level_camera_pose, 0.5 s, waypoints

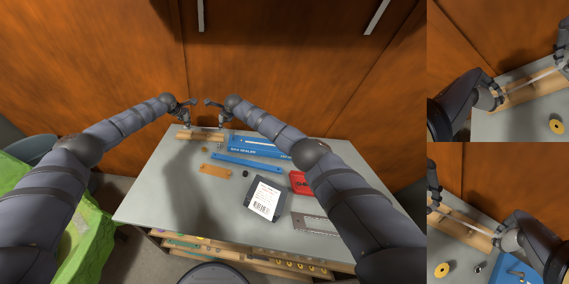R 36 456 610, -18 98 1, 9 0 100, 1, tips 15 35 124, 16 57 126, 6 45 63, -10 42 56, -22 41 51. L -130 454 618, 18 98 -1, -2 0 -100, 1, tips 15 -35 124, 17 -56 125, 7 -45 63, -10 -43 56, -22 -42 51. Base. Head 0 43. Camera 546, 0 68 73, 100 0 0
R509614403482598501509500600001t500500500i500500500m500500500r500500500l500500500 L467614405518598499498500400001t500500500i500500500m500500500r500500500l500500500 B500500500 E500500

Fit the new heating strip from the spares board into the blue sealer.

R530596393481598498493500600000t502518494i503482493r499500500 L488596389518598502514499401000t502485494i502516494m500500501 E501500
